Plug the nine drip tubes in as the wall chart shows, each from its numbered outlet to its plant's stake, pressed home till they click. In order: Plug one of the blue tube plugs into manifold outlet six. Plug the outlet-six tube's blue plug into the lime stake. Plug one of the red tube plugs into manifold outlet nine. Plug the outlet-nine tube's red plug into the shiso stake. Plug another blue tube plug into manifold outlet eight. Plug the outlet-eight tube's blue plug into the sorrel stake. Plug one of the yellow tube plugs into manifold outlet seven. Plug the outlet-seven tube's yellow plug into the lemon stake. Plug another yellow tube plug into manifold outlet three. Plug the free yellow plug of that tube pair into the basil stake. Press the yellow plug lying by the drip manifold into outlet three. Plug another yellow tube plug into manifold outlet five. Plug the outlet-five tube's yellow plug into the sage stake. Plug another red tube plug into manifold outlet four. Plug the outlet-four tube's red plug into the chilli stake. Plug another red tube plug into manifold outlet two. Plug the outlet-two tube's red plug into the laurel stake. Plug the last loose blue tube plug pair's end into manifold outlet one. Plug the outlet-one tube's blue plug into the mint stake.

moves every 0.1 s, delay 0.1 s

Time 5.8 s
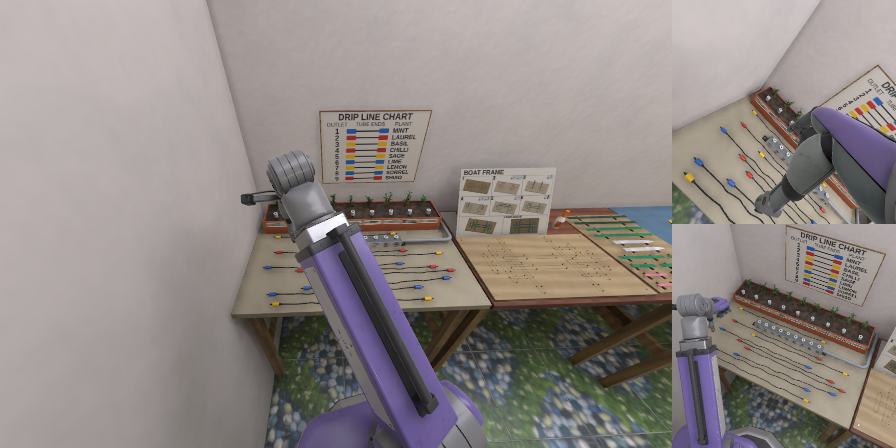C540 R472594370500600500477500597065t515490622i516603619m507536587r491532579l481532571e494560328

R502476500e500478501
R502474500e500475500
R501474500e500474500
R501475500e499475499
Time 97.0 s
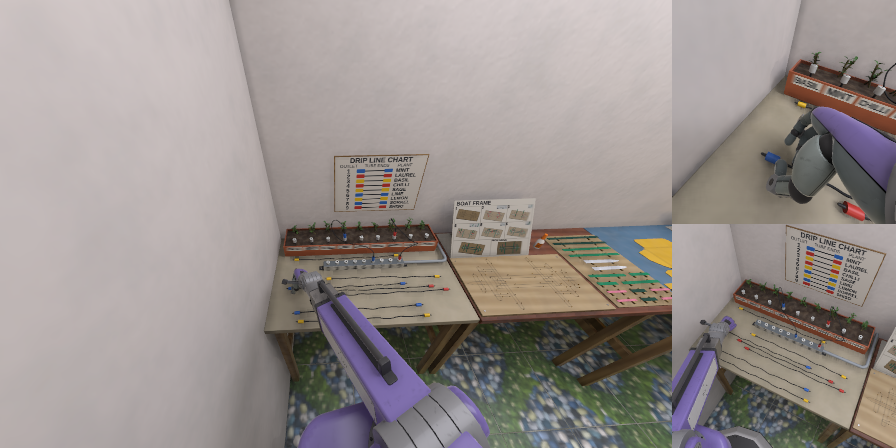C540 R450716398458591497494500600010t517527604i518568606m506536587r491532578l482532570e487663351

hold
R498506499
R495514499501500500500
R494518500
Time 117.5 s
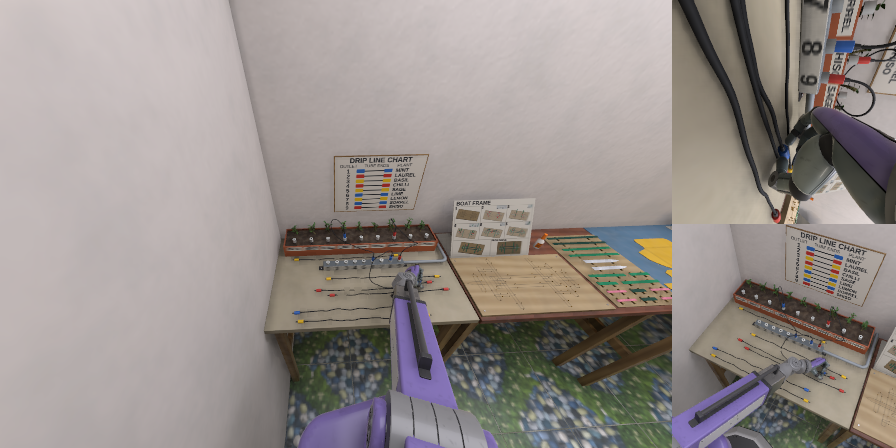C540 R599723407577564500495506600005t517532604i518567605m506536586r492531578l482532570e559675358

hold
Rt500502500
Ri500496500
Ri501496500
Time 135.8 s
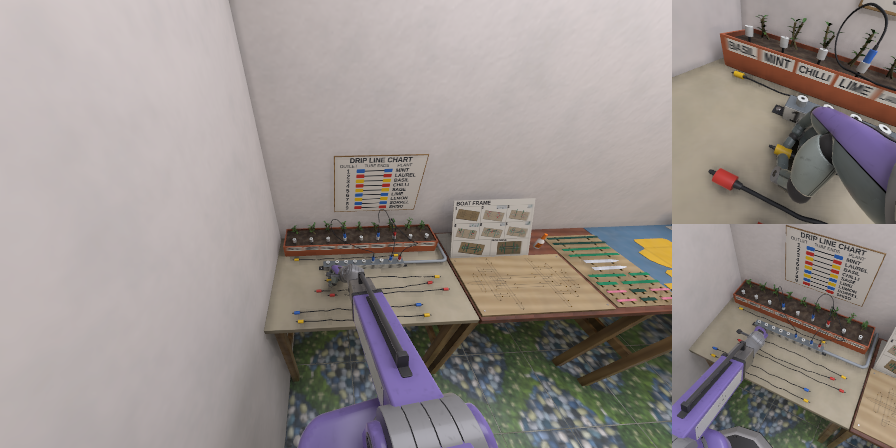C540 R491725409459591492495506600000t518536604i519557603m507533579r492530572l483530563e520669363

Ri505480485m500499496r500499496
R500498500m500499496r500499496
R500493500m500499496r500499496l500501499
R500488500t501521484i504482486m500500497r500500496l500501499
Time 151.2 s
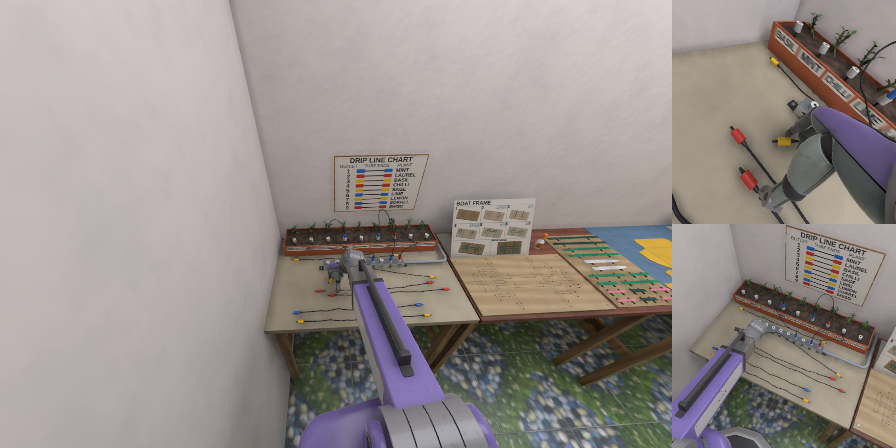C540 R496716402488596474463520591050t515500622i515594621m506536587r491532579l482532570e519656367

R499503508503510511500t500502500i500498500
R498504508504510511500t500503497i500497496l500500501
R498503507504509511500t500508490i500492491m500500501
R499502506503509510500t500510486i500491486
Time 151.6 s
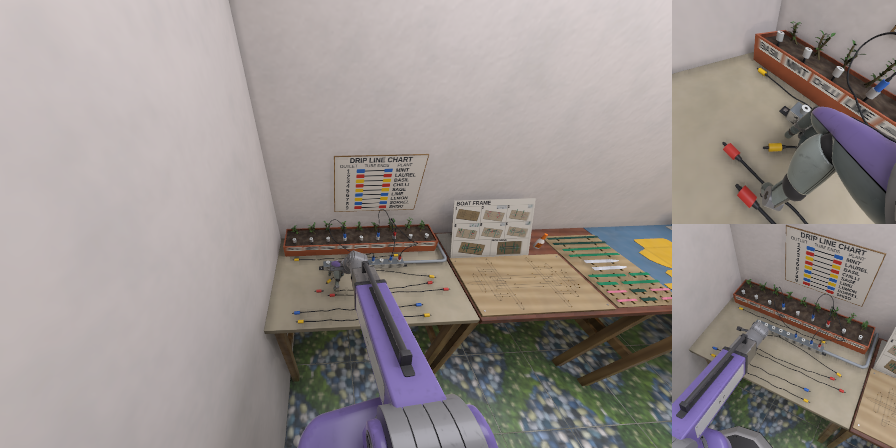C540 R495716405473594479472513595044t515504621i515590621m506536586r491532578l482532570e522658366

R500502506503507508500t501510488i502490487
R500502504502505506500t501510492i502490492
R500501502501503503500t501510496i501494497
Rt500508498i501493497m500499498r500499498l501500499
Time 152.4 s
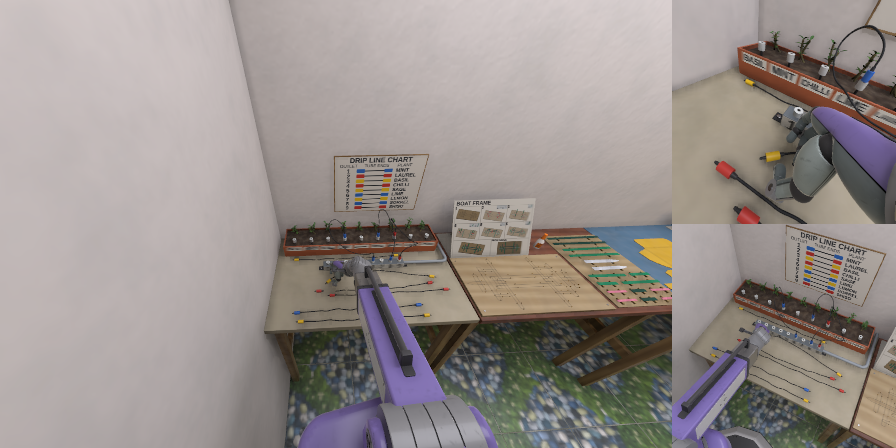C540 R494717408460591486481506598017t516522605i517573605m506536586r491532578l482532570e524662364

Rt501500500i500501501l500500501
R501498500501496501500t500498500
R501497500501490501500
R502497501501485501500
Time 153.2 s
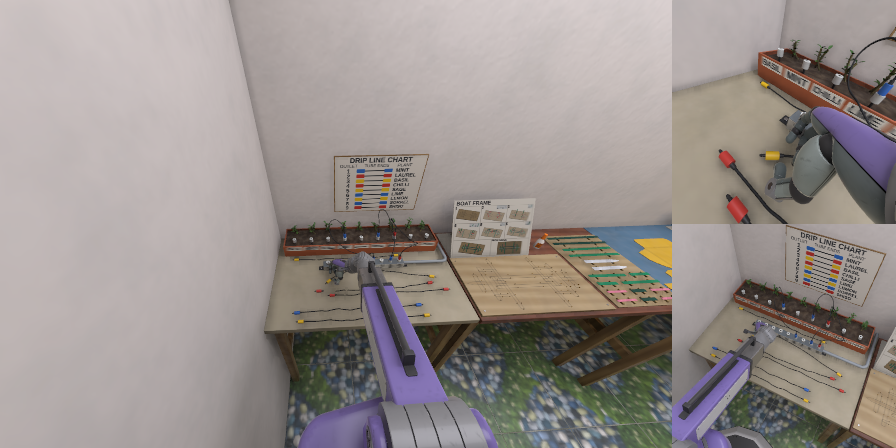C540 R494716408463591480459504591016t517523604i517572606m506536587r491531578l482532570e528663370

R502499501501482501500
R502499501501483501500
R502500501501485501500
R502500500501489501500
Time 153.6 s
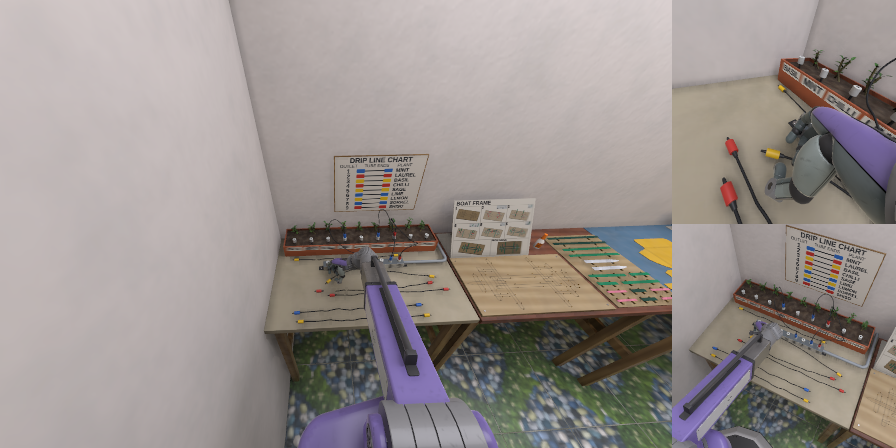C540 R495716408467591473439501579016t517523604i517572606m506536587r491531578l482532570e531664378

hold
hold
hold
R497507498500499500500
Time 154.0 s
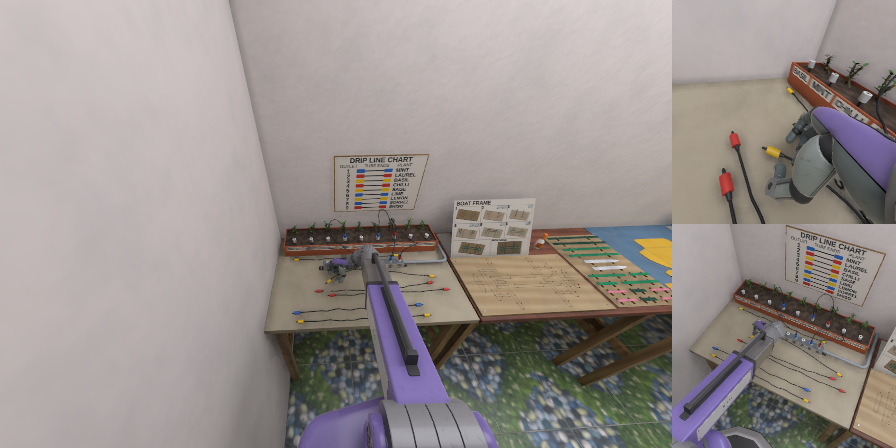C540 R495716408469591471431500573016t517523604i517572606m506536587r491531578l482532570e532664381

R493515497500498500500
R492519497500497500500
R494518497
R496515497500499500500
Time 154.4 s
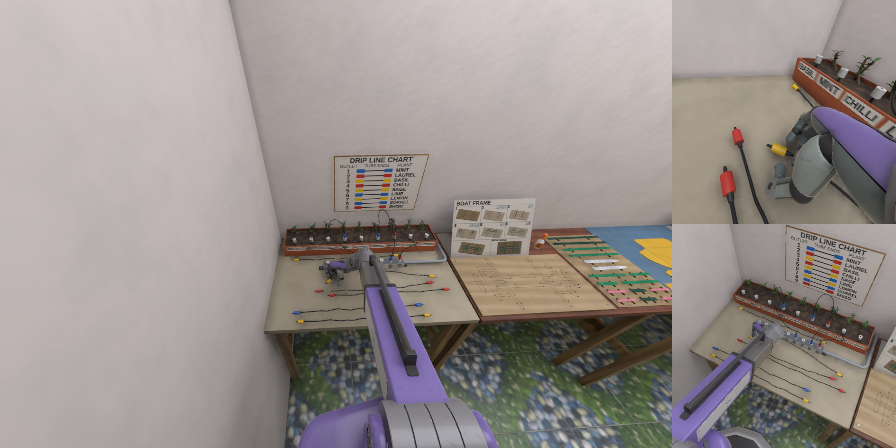C540 R493722407470591470429500571016t517523604i517572606m506536587r491531578l482532570e531668381

R498512498
hold
R500504498
Rt500503500i499498501
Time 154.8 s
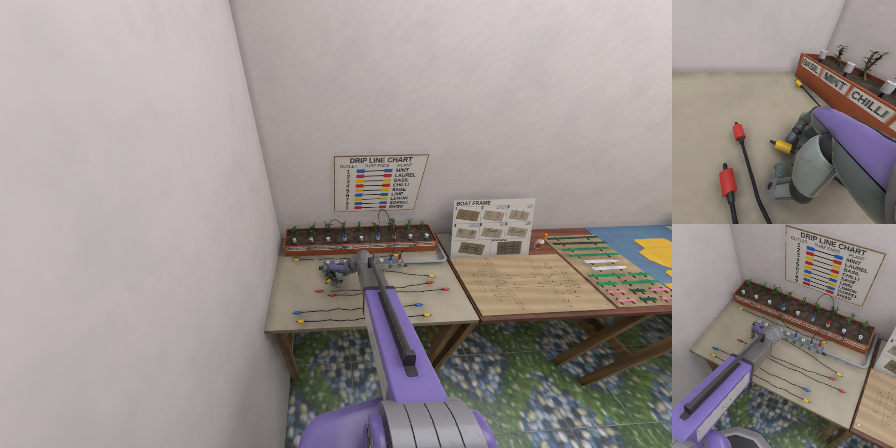C540 R492725407470591470429499570015t517523604i518571604m506536587r491531578l482532570e530672382

Rt501505500i500496501
hold
R501504498499499499500t500504500
Ri500497501
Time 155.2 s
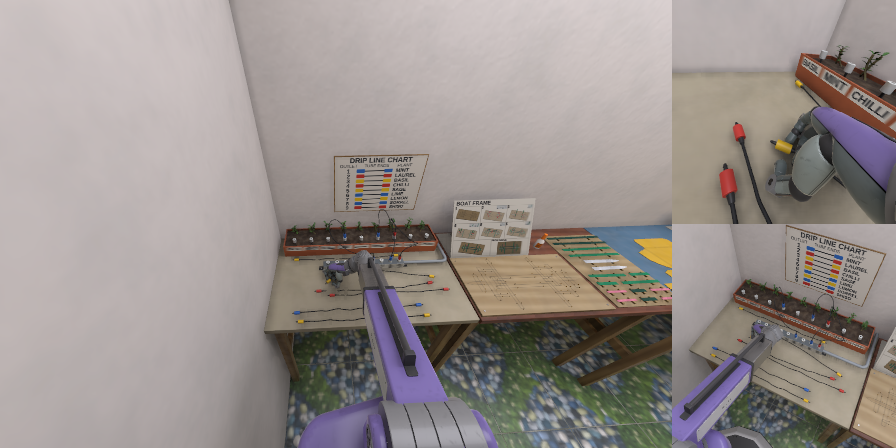C540 R492725407470591471429499570010t518527604i518568604m506536587r491531578l482532570e530672382

Ri500497501
Rt500502500i500497501
Rt500503501i500497501
R501503499i500497501
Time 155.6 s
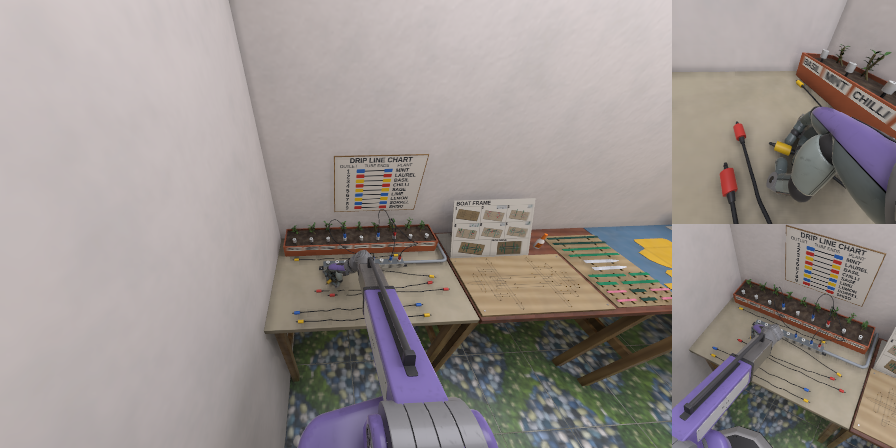C540 R492725407471591470429500570006t518530603i518566604m506536587r491531578l482532570e530672382

Rt499503501i500497501
Rt499503500i500496500
Rt499503500i500496500
Rt499503500i500496500
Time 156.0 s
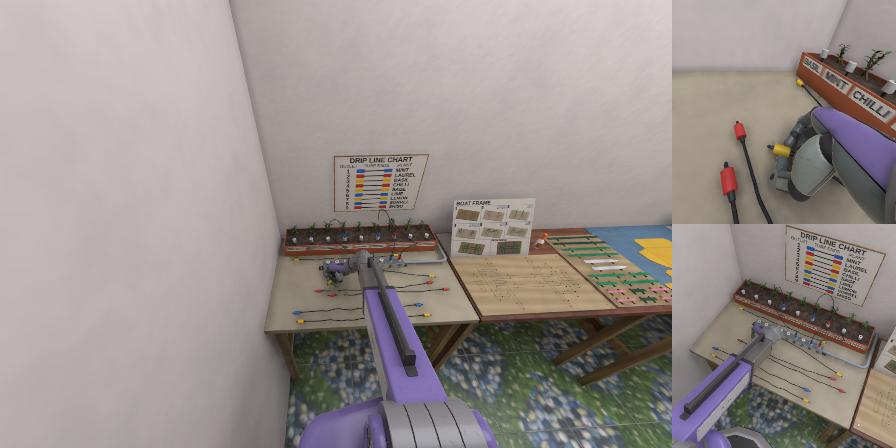C540 R492725407471591470428500570001t518533603i519561604m506536587r491531578l482532570e530672382

Rt499503501i500499501
Rt500506497i501493497m500500498r500500498l501500499
Rt501515492i503486491m500498496r500499496l501499496
Rt502521487i505480485m500498496r500499496l502499496
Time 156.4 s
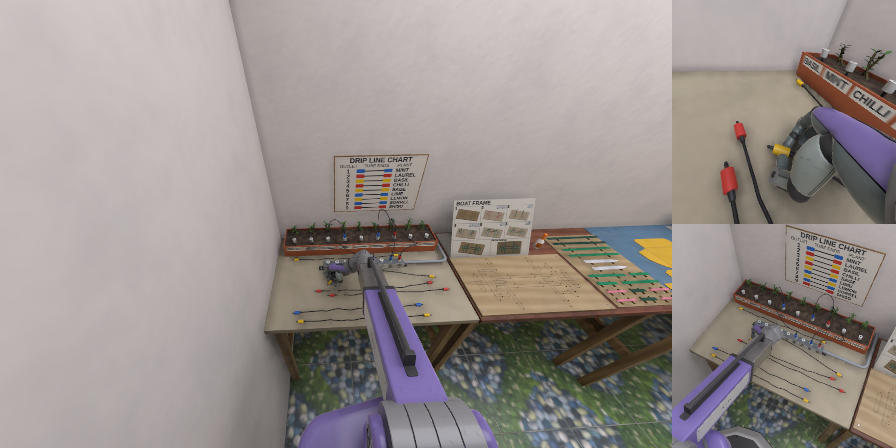C540 R492725407471591469428501570000t519535603i519559603m507536586r491531578l482532570e530672382

Ri504482486m500498496r500499496l502499496
Rt501523486i504481486m500498496r500499496l502500496
Rm500498496r500499496l501499496
Ri504481486m500499496r500499496l501499496
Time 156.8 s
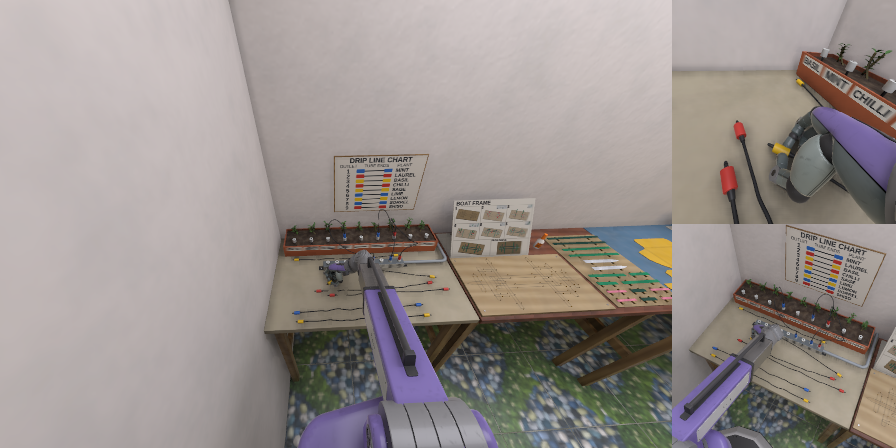C540 R492725407471591469428501570000t519536603i520557602m507533581r492530573l484531564e530672382

Rt501522485m500499496r500499496l500499496
Rm500499496r500499496
Rm500499496r500499496
R499499500t501522484m500500496r500500496l500501498
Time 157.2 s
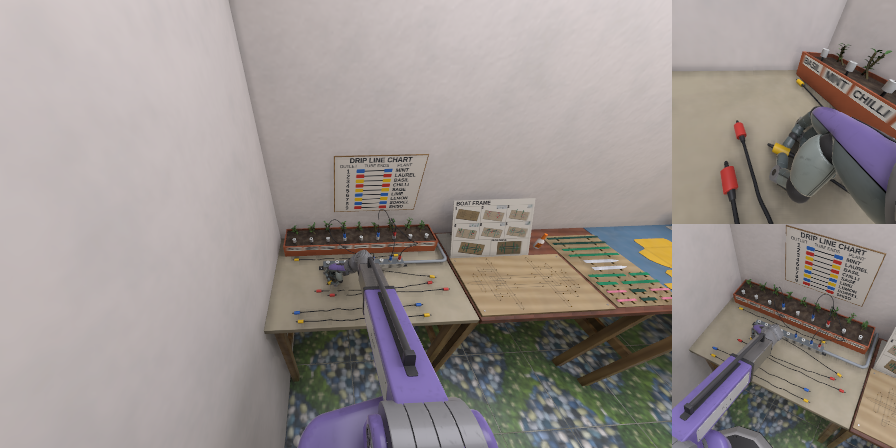C540 R492725407471591469428501570000t519536604i519558603m507532576r492528569l483530559e530672382

R499495500
R500490500
R501485499t502518487i504484489m500500497r500500496l501501499
R501480499502502498500t501514490i502487493m500500496r500500496l500500498
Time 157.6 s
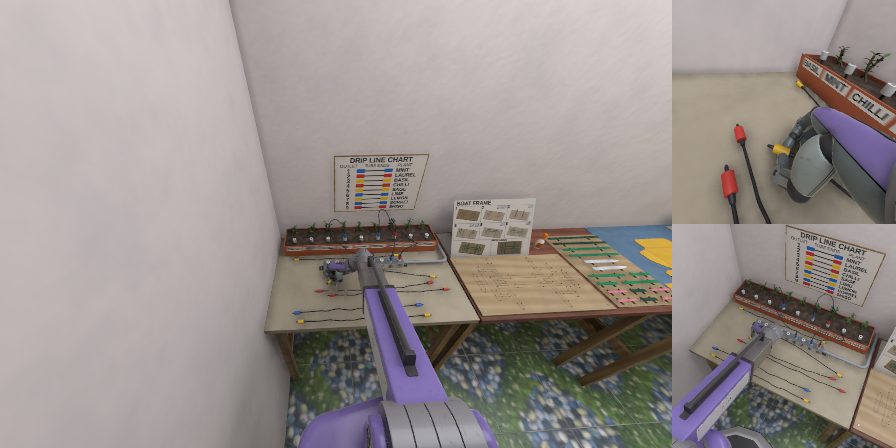C540 R492723407471591469428501570000t518536604i519558603m507532572r492529566l483531557e530670382

R501475499503503494500t501510492i502491495
R501468500504504490500m500500499l501500500
R502461500505504487500t501512491i501489493l501500501
R504455501507505485500t501514490i502486491l501500502
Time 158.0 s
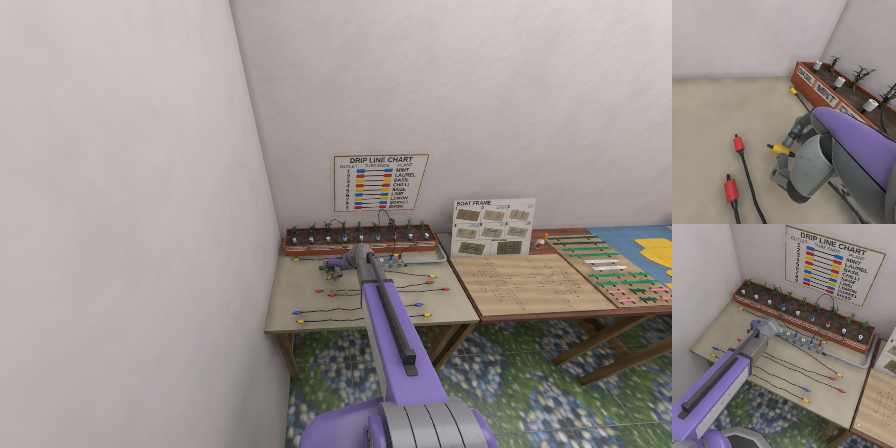C540 R493713407478594474432504573000t519536604i520559604m507532569r492528563l483531555e527661379

R506450501508506483500t501516489i503484490
R510448503509507482500t502518487i504483488
R514449505509507481500t502520485i504481486
R520452507508507480500t502522483i505480484
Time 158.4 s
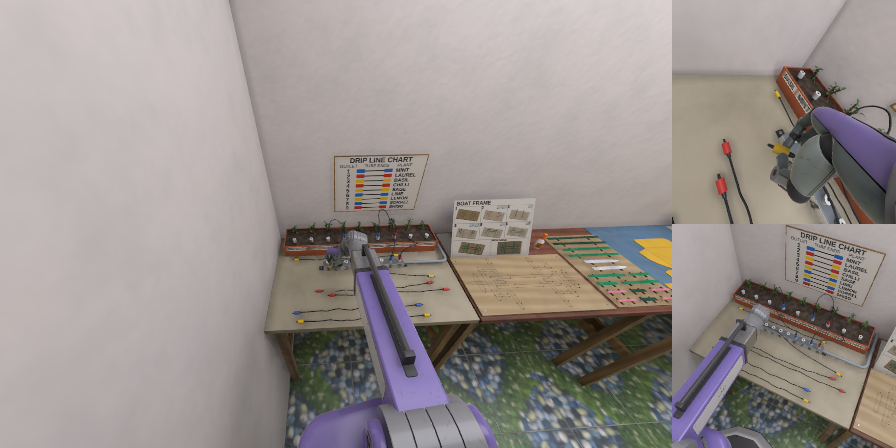C540 R496694408498599485440511579000t519536604i519558604m507532569r492528563l483531555e521641372

R525457509508507481500
R531462512508507481500
R536468514509507480500
R541476515508507480500
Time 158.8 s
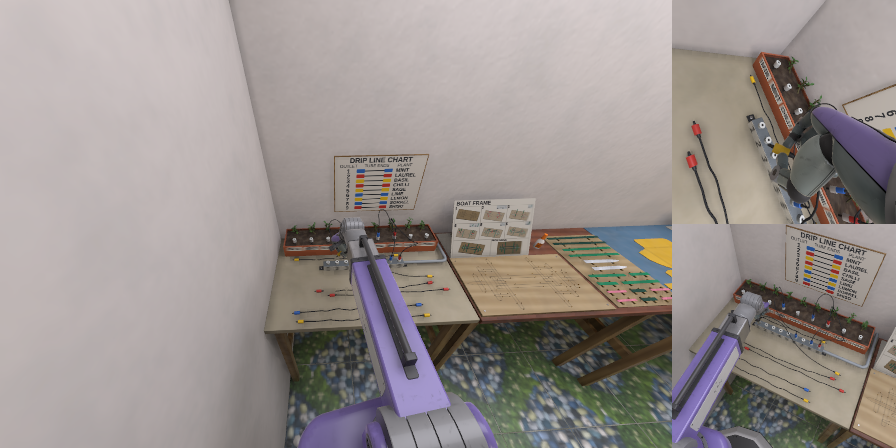C540 R507678413522597495451516586000t519536604i519558603m507532569r492528563l483531555e517625369

R544483516508507480500
R547490518508507480500
R547495518509507480500
R548501519509507480500
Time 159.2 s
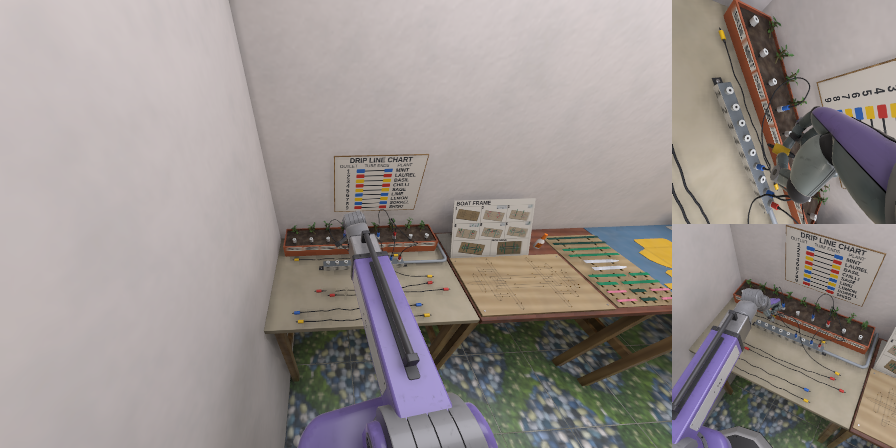C540 R524672419546589501464517592000t519537604i519558603m507532569r492528563l483531556e518621369

R548506518509507480500
R547514518508506480500
R544520517508506480500
R541529516508507480500
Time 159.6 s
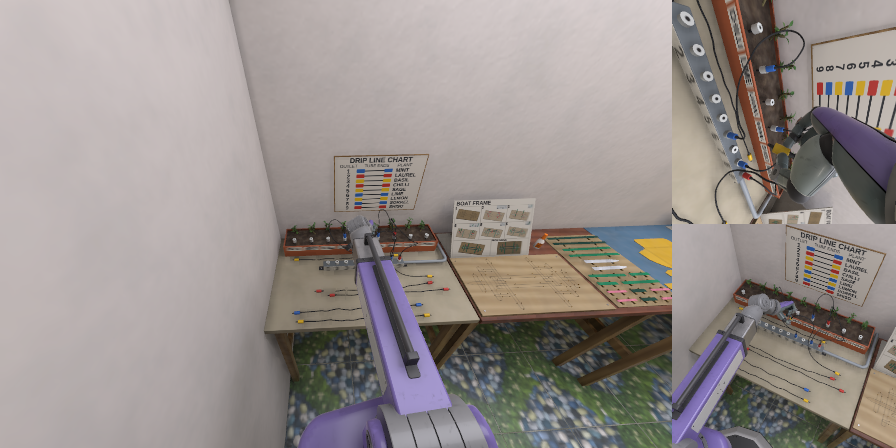C540 R543674426567574505476515596000t519537604i519558603m507532569r492528563l483531556e521628372

R536537514509507480500
R527546510509507480500
R519550507508506481500t502522482i504480486
R510548504507506483500
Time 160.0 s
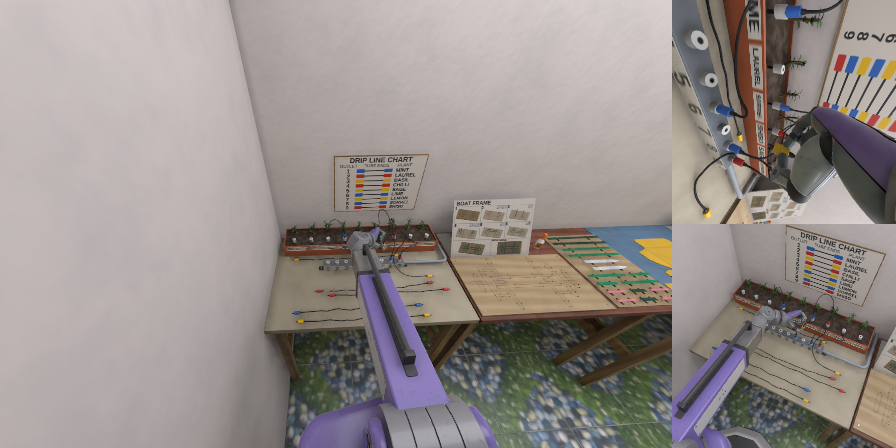C540 R556688431584554505489508599000t519537604i519558603m507532569r492528563l483531556e522647377

R506543502506505486500
R502535500504503490500
R501526500502501495500
R501515499
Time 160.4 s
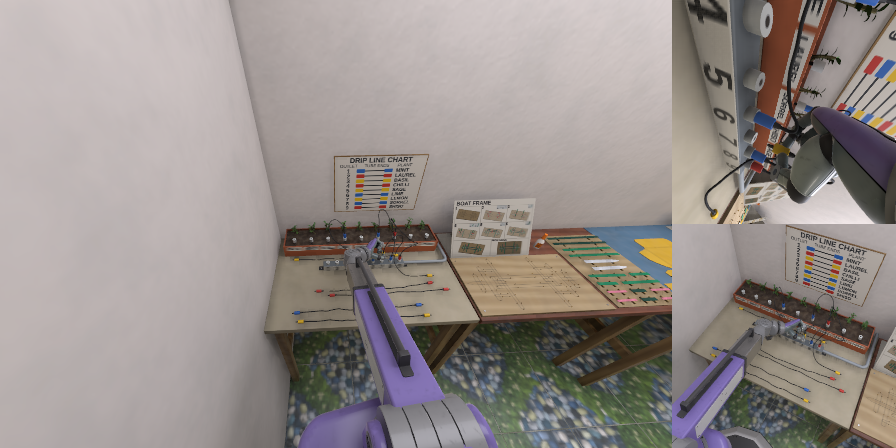C540 R558703432592539503495503600000t519537604i519558604m507532569r492528563l483531556e518668379

hold
Rt502519485i503483489l500500501
Rt501514488i502487492m500500499r500500498l500500499
Rt500511491i501491495
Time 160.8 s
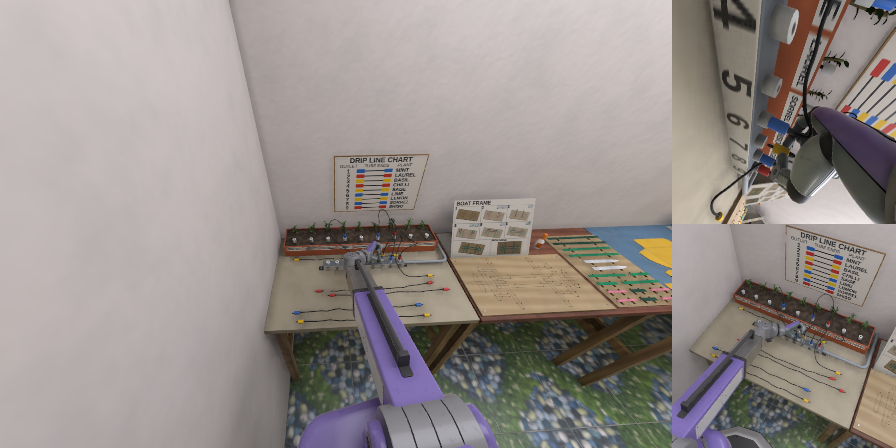C540 R559705432592538503495502600000t519537604i519558604m507532569r492528563l483531556e518672380

Rm500501500r500500499l501500501
hold
hold
hold
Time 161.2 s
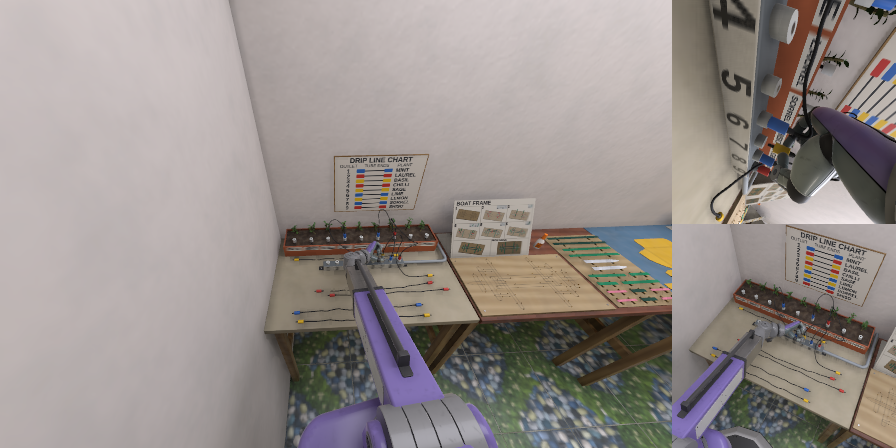C540 R559705432592539503495503600000t518537604i519560605m507532569r492528563l483531555e518672380

R499500499501500502500t501510493i502489494
R499500498502500503500
R499501498
R500503498
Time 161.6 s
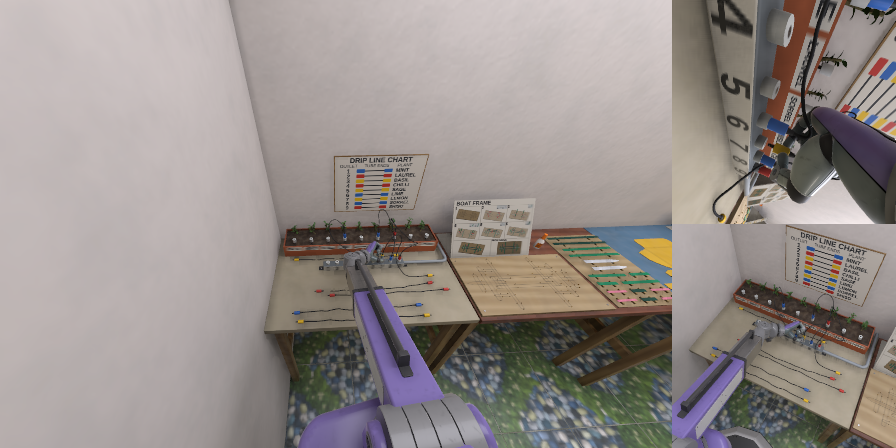C540 R558706432591541504495501600000t519537604i519559604m507532569r492528563l483531555e518672379

R500505499
R501506499
R501507500
R502508500t501513491i503487492l500500502
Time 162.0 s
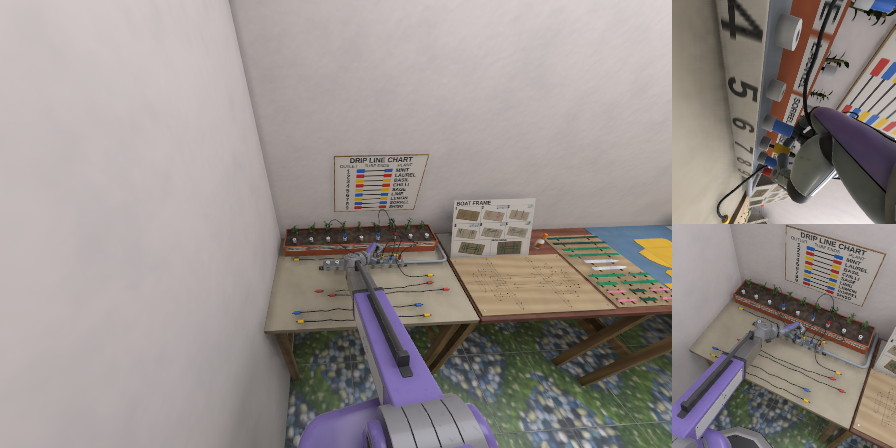C540 R558707432591541504495501600000t518537603i519559604m507532569r492528563l483531555e518673379

R502508500t502515490i504485491m500500501
R503509499t503517488i504483489
R502509500t504519487i504482488
R502509500t505521485i505480486
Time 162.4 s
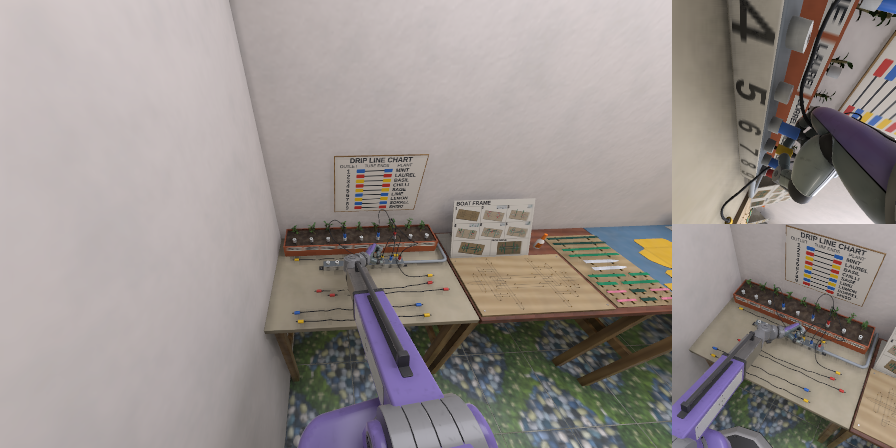C540 R558709432591541504495500600000t516537603i519559604m507532570r492528563l483531556e518675380

R502508500t505522484i505479485
Rt505522483
Ri505480485
hold
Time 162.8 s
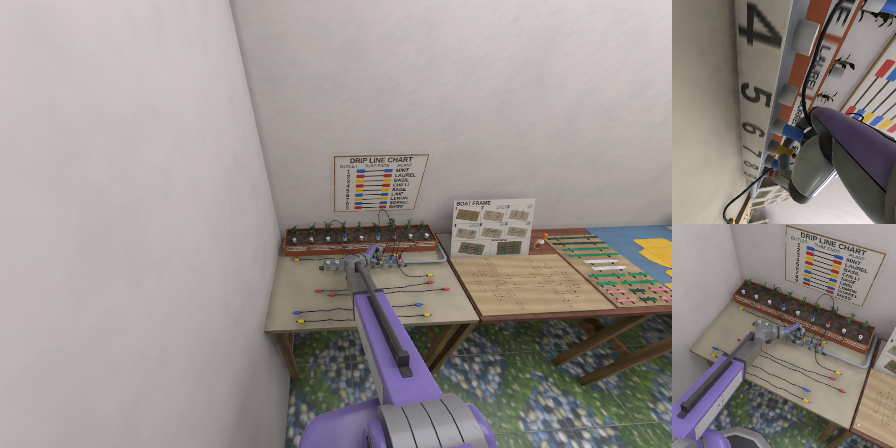C540 R558710432591541504495500600000t516537603i519559604m507532570r492528563l483531556e518676380

hold
R502502500
R502499500t504517488i503484490
R503499500t501506496i501494497r500501500l501500500
Rt499500500i500501500r500499500l500500499
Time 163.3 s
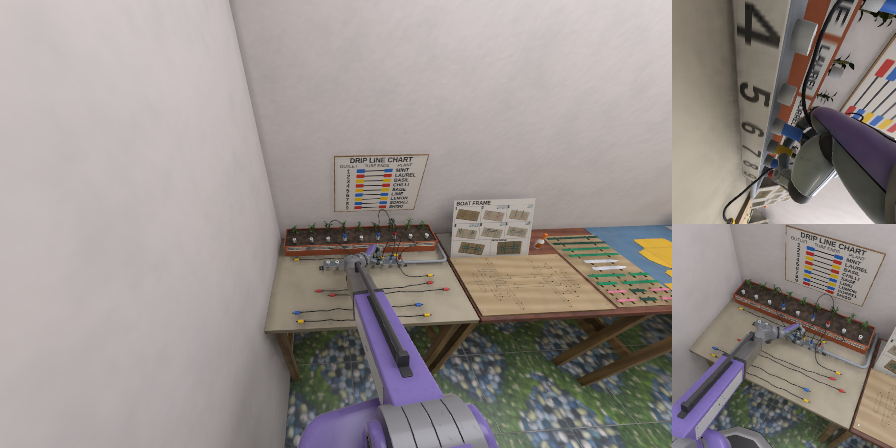C540 R558710432591541504495500600000t517537604i519559604m507532570r492528563l483531556e518676380

Rt499499500r500500499l499500500
R502500500t499499500r500500499l500500501
Rt499498500i499500500l500500501
Rt499497500i499502500
Rt499493499i499507501m500500504r500500503l500500502
